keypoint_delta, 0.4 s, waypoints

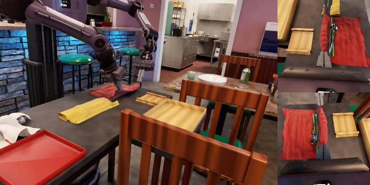R -70 310 940, 33 85 41, 85 -8 -52, 2. L 29 310 1105, -22 84 -50, -86 8 51, 2. Base. Camera 379, 3 33 94, 100 -8 0

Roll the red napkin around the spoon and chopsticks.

R496499504500500499507498494 L494498503501501501508499497 B500500500
